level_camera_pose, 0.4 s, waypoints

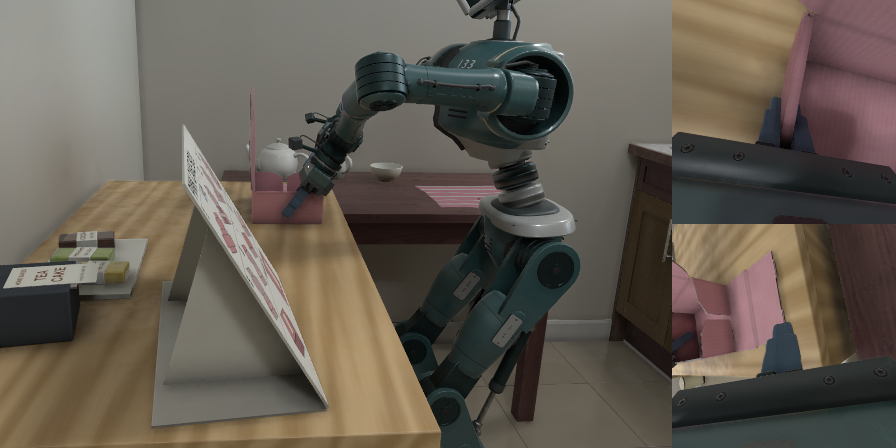R -67 351 1794, -52 69 -51, -10 54 83, 0. L -94 374 1371, -59 81 -6, -11 0 99, 9. Base. Camera 405, 1 28 96, 100 -3 0
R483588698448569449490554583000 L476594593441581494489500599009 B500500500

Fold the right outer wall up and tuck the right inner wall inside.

R480594697448568448491556582000 L477594592441580498488493599000
